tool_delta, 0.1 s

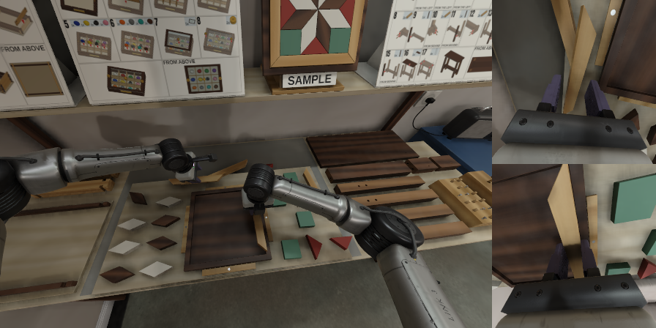R 36 545 242, 0 100 0, 99 0 12, 24. L -198 528 374, 12 96 26, 5 26 -97, 42. Base. Head 5 51. Camera 617, 0 78 63, 100 0 0

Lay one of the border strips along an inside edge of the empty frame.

R499499502500498500491 L500501503500500500500 B500500500
